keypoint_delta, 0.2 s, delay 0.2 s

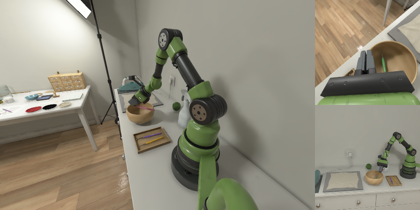R -143 274 529, -74 66 13, 17 0 99, 2. Camera 433, 0 48 88, 100 0 0

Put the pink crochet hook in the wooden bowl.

R493503521500500505499500496
